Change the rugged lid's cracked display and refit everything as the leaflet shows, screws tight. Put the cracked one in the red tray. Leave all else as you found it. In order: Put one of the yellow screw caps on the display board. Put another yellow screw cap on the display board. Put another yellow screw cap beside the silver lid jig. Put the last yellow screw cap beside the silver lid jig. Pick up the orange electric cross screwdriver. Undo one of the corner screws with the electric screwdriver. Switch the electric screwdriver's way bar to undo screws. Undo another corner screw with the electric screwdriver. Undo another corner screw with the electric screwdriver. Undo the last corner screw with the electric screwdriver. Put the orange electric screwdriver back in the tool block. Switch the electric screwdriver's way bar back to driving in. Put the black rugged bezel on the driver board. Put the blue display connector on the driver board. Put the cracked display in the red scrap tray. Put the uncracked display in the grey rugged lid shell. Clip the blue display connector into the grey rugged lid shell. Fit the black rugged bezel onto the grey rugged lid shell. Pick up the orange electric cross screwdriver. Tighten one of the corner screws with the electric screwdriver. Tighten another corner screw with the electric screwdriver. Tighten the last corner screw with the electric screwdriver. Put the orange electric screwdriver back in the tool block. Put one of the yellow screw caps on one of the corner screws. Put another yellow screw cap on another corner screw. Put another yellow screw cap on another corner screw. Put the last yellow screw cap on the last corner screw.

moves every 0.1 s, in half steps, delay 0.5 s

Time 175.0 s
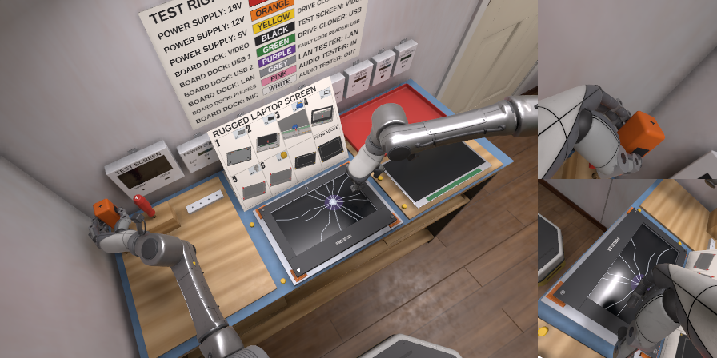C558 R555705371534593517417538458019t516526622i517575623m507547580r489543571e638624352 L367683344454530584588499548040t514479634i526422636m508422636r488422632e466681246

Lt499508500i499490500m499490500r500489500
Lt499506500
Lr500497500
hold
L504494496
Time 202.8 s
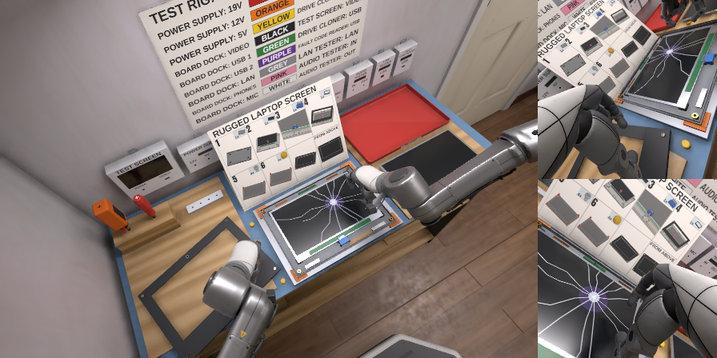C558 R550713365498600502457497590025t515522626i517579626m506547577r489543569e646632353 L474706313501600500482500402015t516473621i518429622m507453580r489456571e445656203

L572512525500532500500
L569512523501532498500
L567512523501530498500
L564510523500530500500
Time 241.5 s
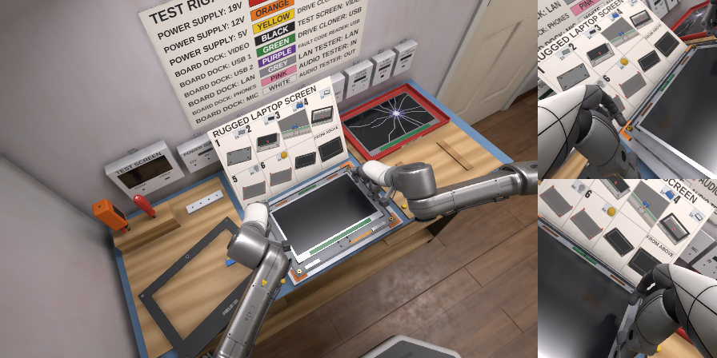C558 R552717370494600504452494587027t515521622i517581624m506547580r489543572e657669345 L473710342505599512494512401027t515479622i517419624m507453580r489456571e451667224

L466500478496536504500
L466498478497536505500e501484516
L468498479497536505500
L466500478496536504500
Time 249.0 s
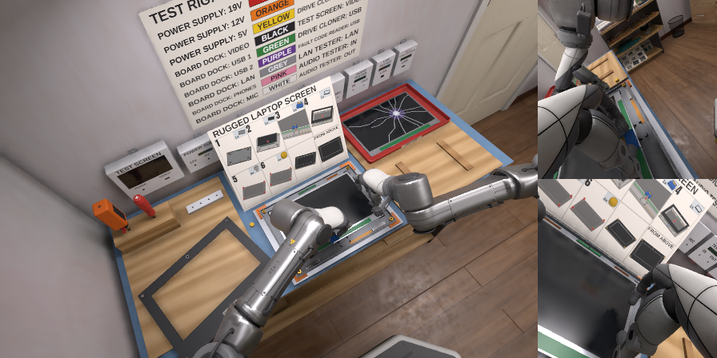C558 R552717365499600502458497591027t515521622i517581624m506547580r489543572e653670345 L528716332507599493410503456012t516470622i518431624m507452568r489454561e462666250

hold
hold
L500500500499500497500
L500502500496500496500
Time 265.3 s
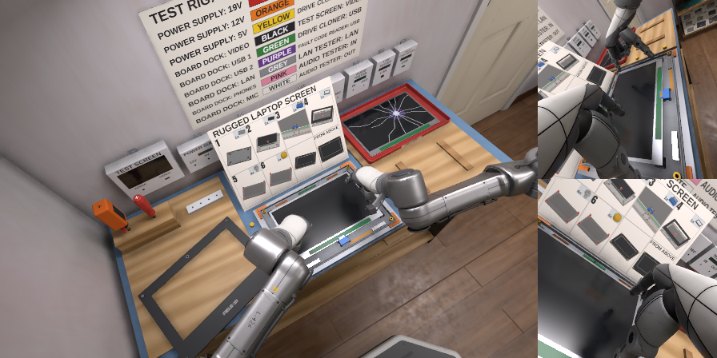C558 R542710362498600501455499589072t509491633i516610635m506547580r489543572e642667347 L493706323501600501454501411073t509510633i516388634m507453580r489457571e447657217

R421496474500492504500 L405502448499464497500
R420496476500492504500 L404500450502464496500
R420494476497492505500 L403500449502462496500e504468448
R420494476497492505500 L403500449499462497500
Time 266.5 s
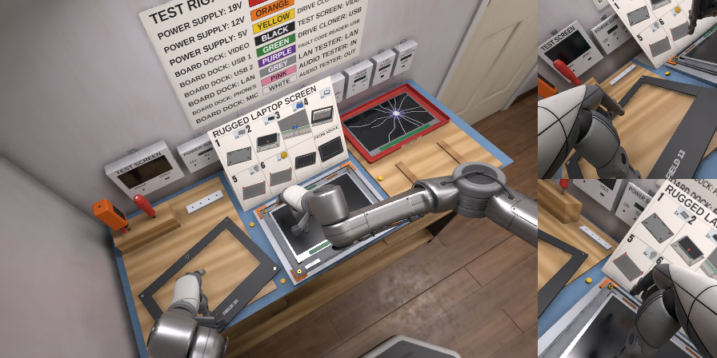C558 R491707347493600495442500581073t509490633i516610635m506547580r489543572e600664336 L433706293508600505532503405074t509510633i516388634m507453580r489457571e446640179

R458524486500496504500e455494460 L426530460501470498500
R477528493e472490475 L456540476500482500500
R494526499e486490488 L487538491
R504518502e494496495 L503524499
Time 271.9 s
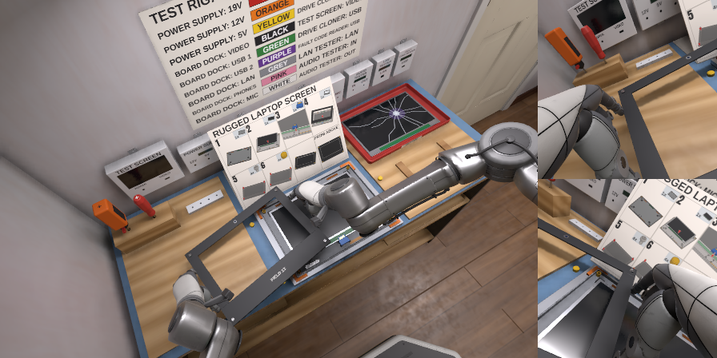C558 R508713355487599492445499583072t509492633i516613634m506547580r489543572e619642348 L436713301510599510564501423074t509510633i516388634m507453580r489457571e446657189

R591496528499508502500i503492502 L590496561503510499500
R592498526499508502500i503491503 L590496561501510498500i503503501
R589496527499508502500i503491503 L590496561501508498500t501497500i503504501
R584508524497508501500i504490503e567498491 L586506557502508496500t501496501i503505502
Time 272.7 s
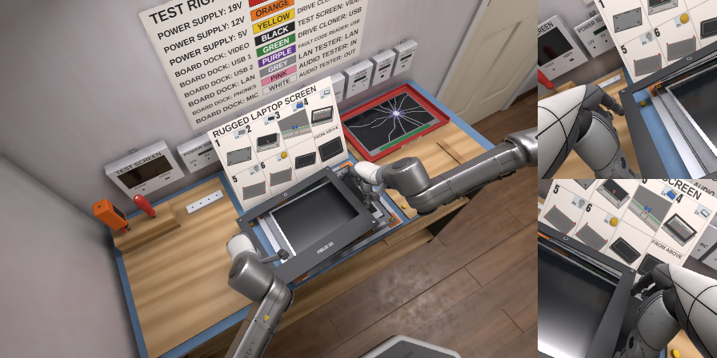C558 R548713370484599493456499590071t509491633i516609635m506547580r489543572e656639351 L470713326513599509554500416074t509511632i516389634m507453580r489457571e451671216

Ri504493502 Li503507502
R494496490499498502500
Li503508502
hold
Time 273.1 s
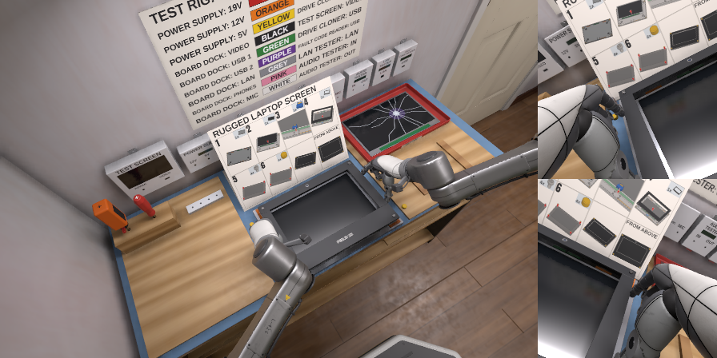C558 R561718375484599493460500592071t509490632i516605636m506547580r489543572e665641349 L481718334514599508550500413072t509510632i517392635m507453580r489457571e455676224

R492496494
Li503507502
Ri505494501 Li503507502
Li503507502
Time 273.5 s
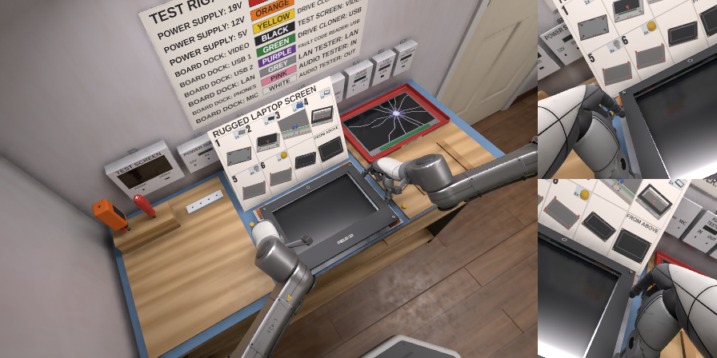C558 R561719375484599493460500592071t509490632i516605636m506547580r489543572e665642349 L481719334514599509550500413071t509510632i517393636m507453580r489457571e455677224

hold
hold
Ri504494502 Li503506501
Li503505501
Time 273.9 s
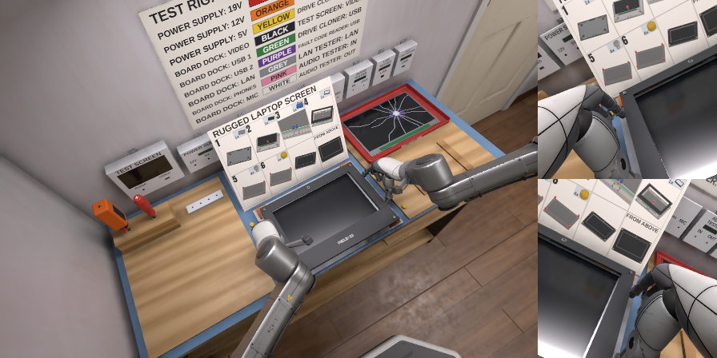C558 R561720375484599493460500592071t509489632i516605636m506547580r489543572e665642349 L481720334514599509550500414070t509510632i517394636m507453580r489457571e455677224

Ri504493502 Li503504501
hold
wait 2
R489500495 L505502503
R486506497i504494501 L504506504
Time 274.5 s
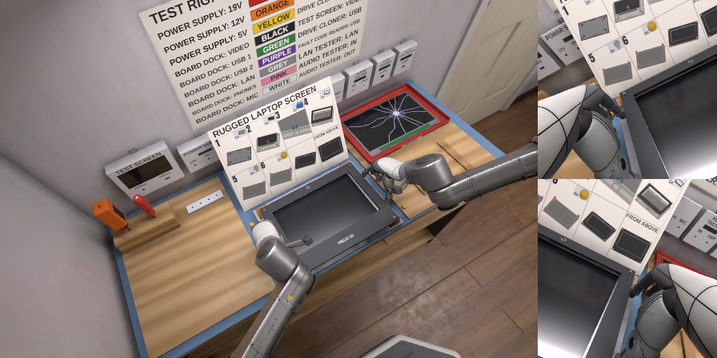C558 R561720375484599493460500592071t509489632i517605636m506547580r489543572e665642349 L481720334514599509550500414069t509509632i516394636m507453580r489457571e455677224

R488508496 L504510504i503505501
R492508494 L507508504
R493506492 L511506501e503502508
Ri503494502 L511504501i503506502
R492500494 L508502502
R491500496 L507502504
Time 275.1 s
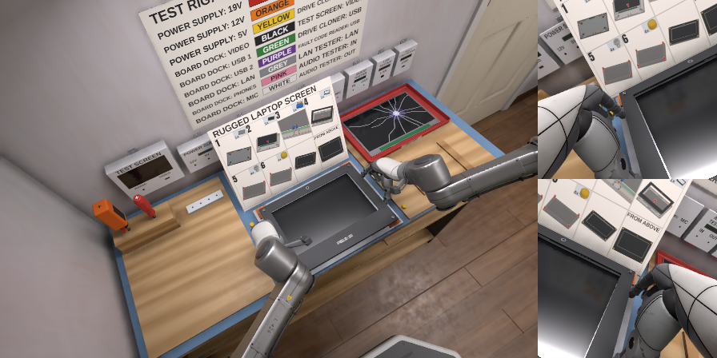C558 R560721376484599493460500592070t509490632i517604636m506547580r489543572e664643349 L480721334514599509550500414069t509509632i516394636m507453580r489457571e455678224

R490500497
L509502504i504506501
R491500496i504496501 L509502504i504505501
Ri504497501
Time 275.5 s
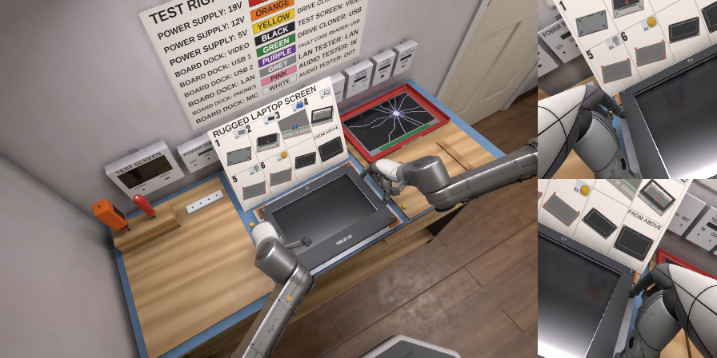C558 R561722375484599493460500592070t509490632i517604636m506547580r489543572e664644349 L481722334514599509550501414069t509509632i516394636m507453580r489457571e455678223

Ri504498500
hold
Ri504499500
hold
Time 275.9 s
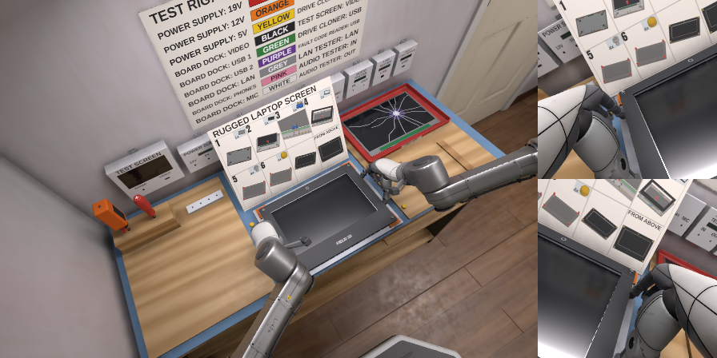C558 R560722376484598493460500592070t509489632i516603637m506547580r489543572e664644349 L480722335514599509550501414069t509509632i516395636m507453580r489457571e455678224

Ri504498501
Ri504497501 Li504505502
hold
Ri504496501
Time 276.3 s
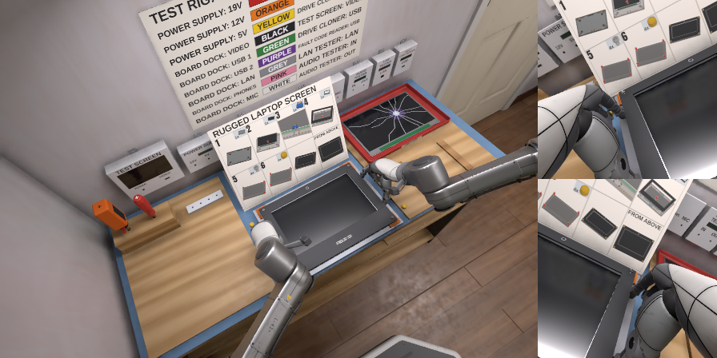C558 R560723376484598493460500592070t509489632i516604636m506547580r489543572e664644349 L480722335514599509550501414069t509509632i516395636m507453580r489457571e455678224

Li504505501
Ri504496502 Li504504501
Ri504495502 Li504502501
Li504502501
hold
Ri504496501 Li504501500
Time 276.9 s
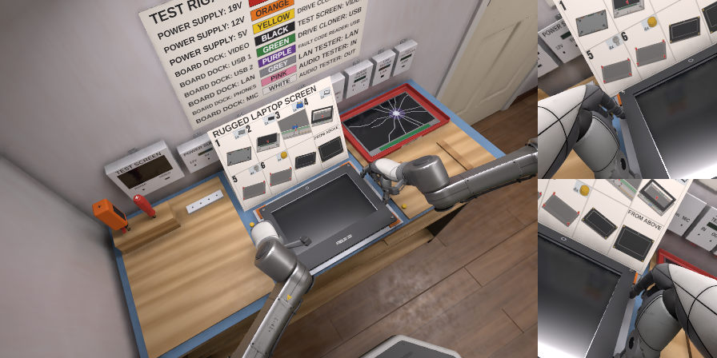C558 R560722376484598493460500592070t509489632i516603636m506547580r489543572e664644349 L480722335514599509550501414069t509509632i516395637m507453580r489457571e455678224

Ri504497501 Li504499500
R492500494i504498500 L508502502i504497499
R496500496 L506502501i504496499
R497500496i505499500 L503500499i504494499
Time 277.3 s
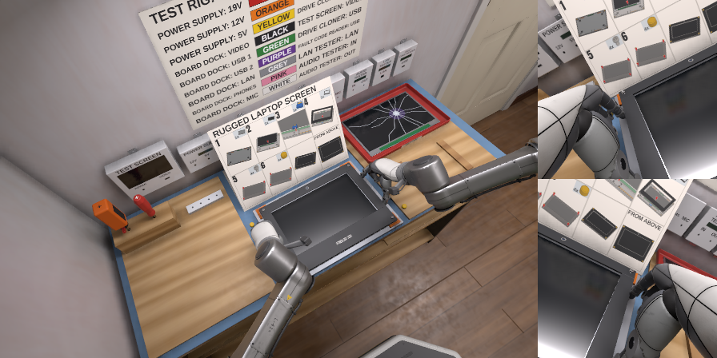C558 R560722376484598493460500592070t509489632i516603637m506547580r489543572e664644349 L480722335514599509550501414069t509509632i516395636m507453580r489457571e455678224

R501500498i504499501 L501500498i504493498
R503498499i504498501 L497500496i503493498
R504498500500496500500i503497501 L496500496500500500500i502493498
R506498501t500499500i502497501 L496498496t500501500i502492497
R506498501500498500500t500497500i501498501 L496498496t499503500i500493497
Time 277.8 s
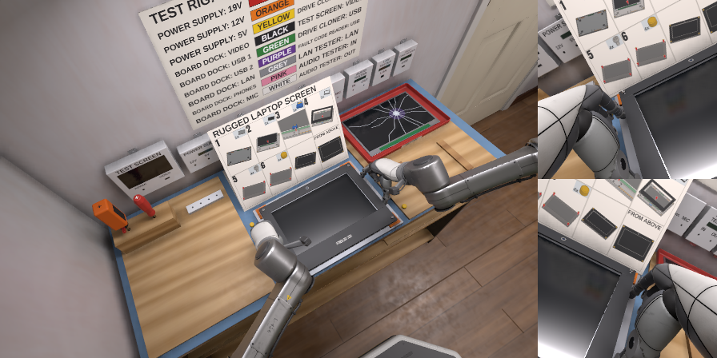C558 R560723376484598493460500592069t509490632i517603636m506547580r489543572e664644349 L480722335514599509550501414069t509509633i517394636m507453580r489457571e455678224

R507494499t499497500 L496494494i498498499
R506484496i499501500 L500484496t500502500i497499499
R504474496i497509498e499480502 L504474496
R504470496i497510497e499476502 L506470496
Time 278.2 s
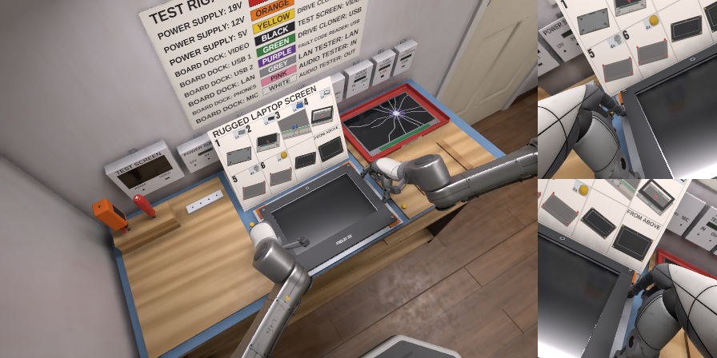C558 R561723377484598493459500591065t509493633i520602637m506547580r489543572e665644349 L479723334514599509551501414070t509507633i520388635m507453580r489457571e455678223

R506474496i498508498e502480501 L505474498i499496499
Ri499504499
hold
hold
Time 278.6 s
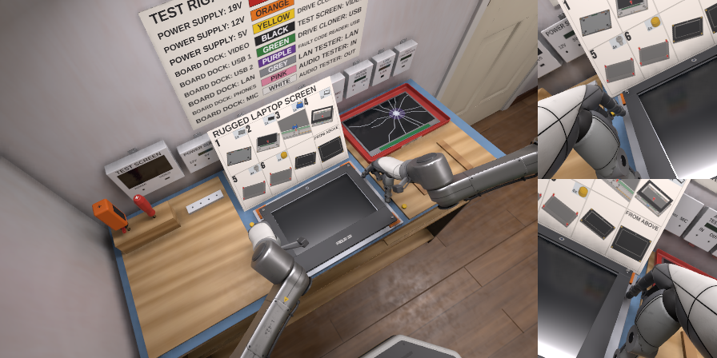C558 R562720376484598493459500591069t509490633i519604637m506547580r489543572e666642349 L479720333515599509550501414072t509510633i517391635m507453580r489457571e454676222

L501498498
hold
hold
R499498497 L499498497
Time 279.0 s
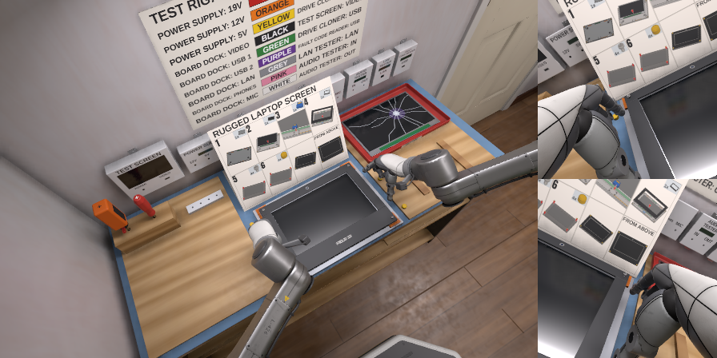C558 R563717376484598493459500591073t509490633i517612634m506547580r489543572e667639349 L480717333514599509551501414074t509510633i516388634m507453580r489457571e454675223

hold
hold
hold
R501498498
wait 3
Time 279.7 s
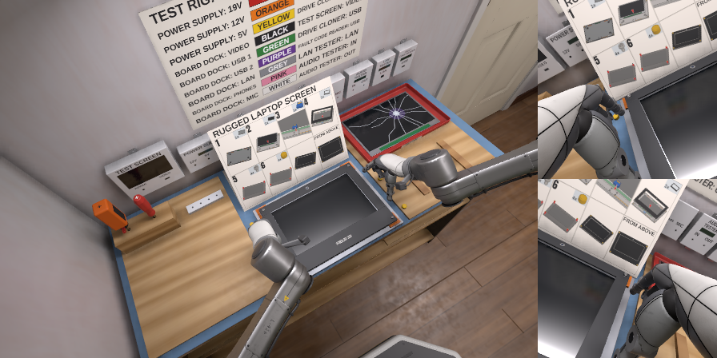C558 R563717376484598493459500591073t509490633i517612634m506547580r489543572e667639349 L479717333514599509551501414074t509510633i516388634m507453580r489457571e454675223

hold
R501498498
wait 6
R490498493 L513498502
R478498487 L525498508
R472506484 L530506511
R474516485 L528516512
R483520489 L519520507
R496518496 L508518502
R502512496 L503512499
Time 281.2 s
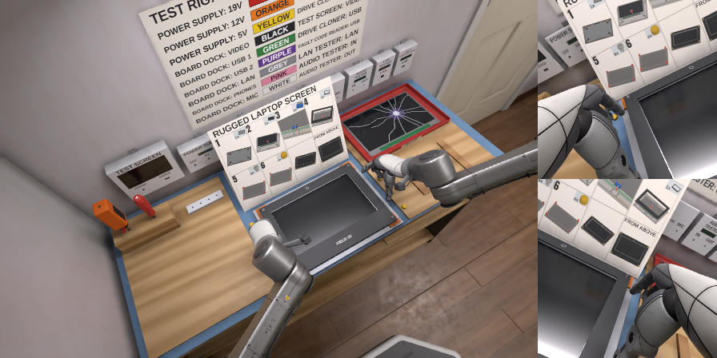C558 R561717375484598493459500591073t509490633i517612634m506547580r489543572e666639349 L481717334515599509551501414074t509510633i516388634m507453580r489457571e454675223

R502514496 L502512496
L501512498
hold
hold
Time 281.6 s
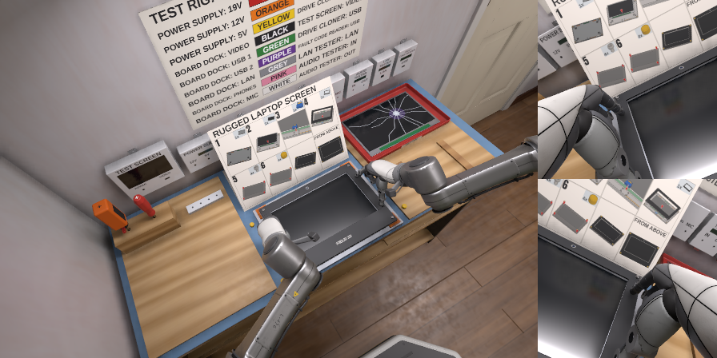C558 R556720373484598493459500591074t509490633i517612634m506547580r489543572e661643350 L485720336514599509551500414074t509511633i516388634m507453580r489457571e456679227

Ri499499500 Lt500498500i500501500
hold
hold
hold
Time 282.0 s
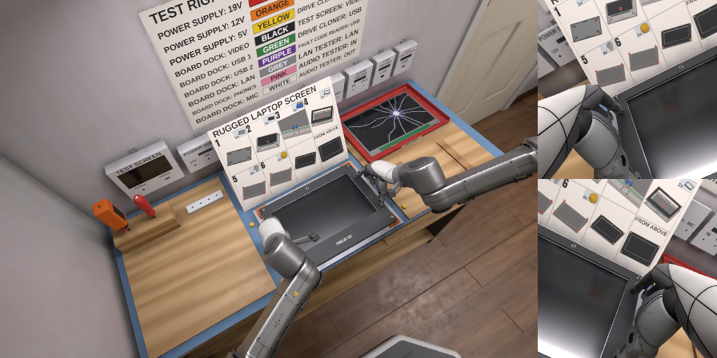C558 R556720373484598492459500591075t509489633i517613634m506547580r489543572e661643350 L486721336515599508550500414075t509511633i516387634m507453580r489457571e457679227

R504512497502502501500 Lt500497501
Ri500498501
Rt500502501 Lt501496501
Lt501495501i501502501
Li501503501
R502512496t500502501i500499500 Li501505501
L501510498t501495501i500506501
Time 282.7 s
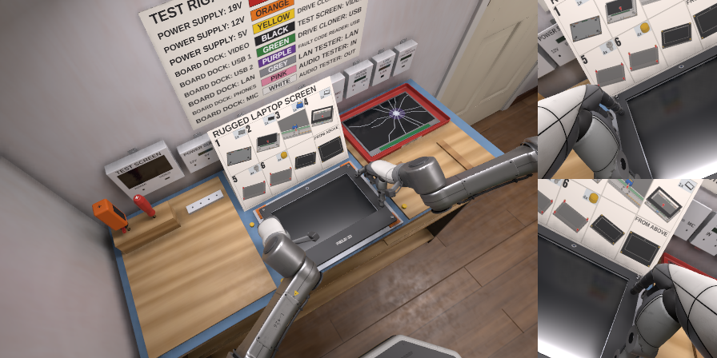C558 R556720373484598492459500591075t509489633i516613634m506547580r489543572e661644350 L485721336515599508551500414075t509511632i516387634m507453580r489457571e457679227

R502510496 L501508498t501493503i499509503
R502498496 L501494498t501494502i499510502
R502484496 L499474497t500495501i499512501e493482501
R502466496502496501500t501503501i500502499 L493440496503498499500t500498501i500511500
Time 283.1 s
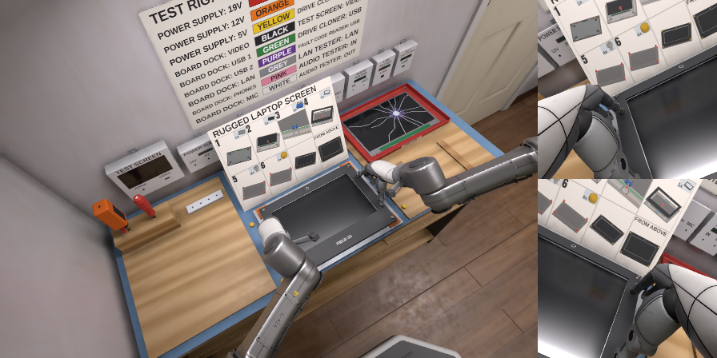C558 R556720373484598493459500591074t509489633i516612634m506547580r489543572e661644350 L486721336515599508551500414074t509511632i517388634m507453580r489457571e457679227

R503448499503492499500t500501500e504458502 L484412492504494500500t500501500i500508498
R502442496502488496500t500499500e502450501 L458414486511486501500t500490501i500506500m500500499e489476499
R501444498502484496500e503452499 L432434479518478500500t502466500i502526498m500500497r500500497e480478459
R497454501502478496500 L414452475521474499500t500500499i500501497m499500500r499500500
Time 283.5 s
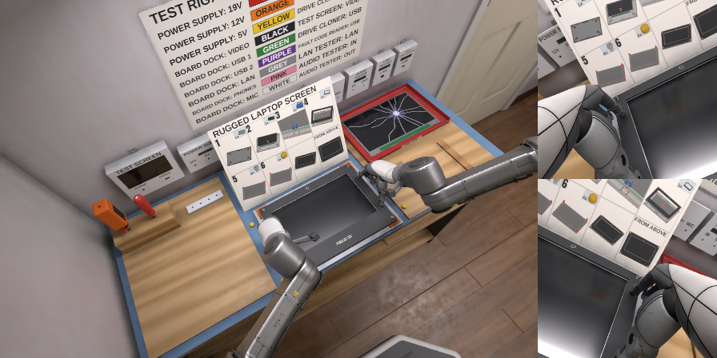C558 R556719373484598493459500591071t509490633i516608636m506547580r489543572e661643350 L485719336515599509551500414063t509506634i516399636m507453580r489457571e456678227

R497464501502474496500 L410458475522472500500t499508498m500500501r500500501
R500474500503472495500 L409464476522470500500t498511498
R500478500503472495500 L412464478522470500500t501497500
R502482501503472495500 L416470480521470499500t501495500
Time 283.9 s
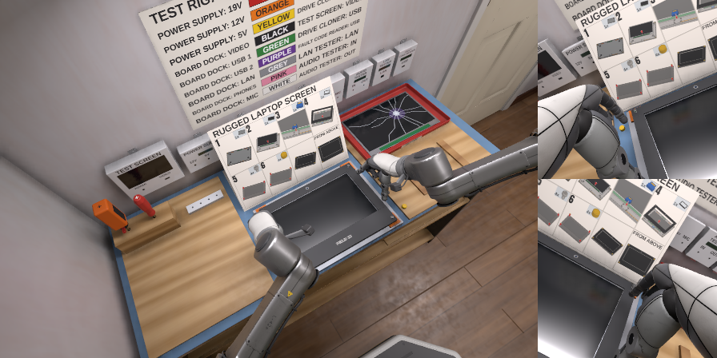C558 R557709373486599493451500587071t509490633i516607636m506547580r489543572e662634350 L477703334513598517559506419043t511493635i517414635m507453579r489457571e452671223

R499482502502472496500 L420474482521470497500t501495499e500508469
R499484502502474496500 L422480485524470496500t501496499e503512472
R500486500503474495500 L423484488524472496500t501493498i500504500
R501484498503472495500 L427488490524472496500t500498499i500500501
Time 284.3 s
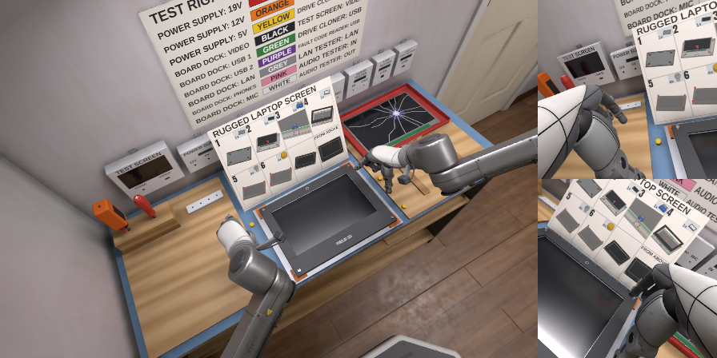C558 R556703373491599493435500576071t509490633i516607636m506547580r489543572e663627350 L457694330508593535574517435051t511497634i516408632m507453580r489457572e450670211

R500486500503472495500e483468498 L430490492525472495500t500500498
R500488500502474496500e479468498 L434494494525472495500
R500488500502474496500 L435498496525474495500
R500486500503472495500 L435498496525474495500
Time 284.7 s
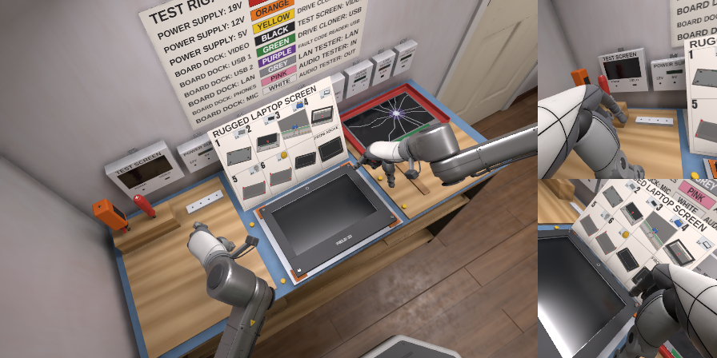C558 R556699374496600493421501561071t509490633i516607636m506547580r489543572e663621349 L440689328502586551586524456043t512490633i516409632m507453580r489457572e450672204

R500488500503472495500 L437498497524474492500
R501488498503472495500 L437496497524472492500e519532521
R501488498503474495500 L437496497525472495500e519532525
R500488500503474495500 L437496497525472495500e520532530
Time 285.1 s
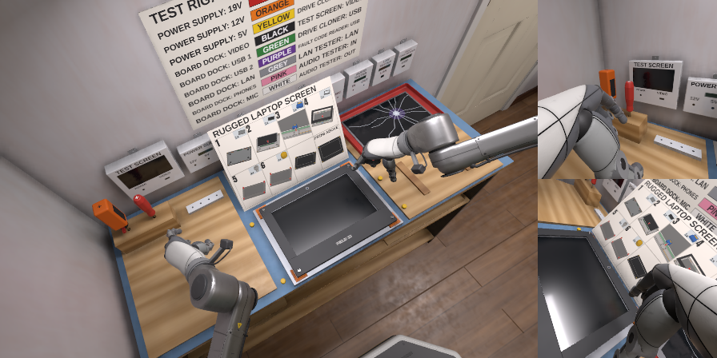C558 R556697374501600495410503544071t509490633i516607636m506547580r489543572e660614348 L424688327495576565594526478043t512490631i516408633m507453580r489457572e453678202

R500488500503472495500 L437498497526472493500e522532536
R502488501503472495500 L437496500526474493500e522528540
R501490498503472495500 L438496498525474495500e520524544
R502490496503474495500 L438496498525472495500e520520548
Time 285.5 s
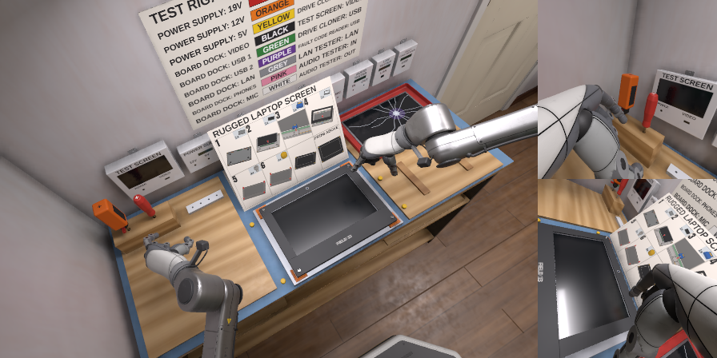C558 R556695374506600497403506525071t509490633i516607636m506547580r489543572e657609348 L410687327485564575598522501043t512490631i516408633m507453580r489456572e456685205

R501488498502474496500 L439496501525472495500
R501488498502476496500 L439494501523474494500
R502490501502478496500 L444494501523474494500
R503492499502484496500 L457496501518480496500
